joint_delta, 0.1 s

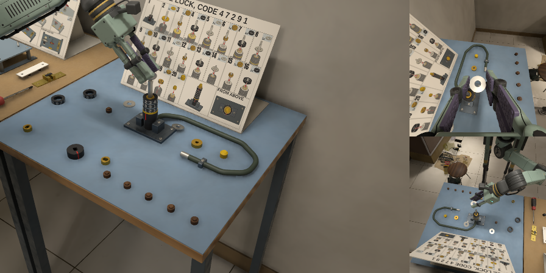R joints -49 97 61 90 60 82 31, 766 -112 201, 15 -66 -74, -98 -19 -3, 33. Torso joints 577. Base. Camera 80 -643 679, 70 37 -61, 52 -85 8

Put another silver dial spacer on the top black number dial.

R514505503444502518536498 B500500500
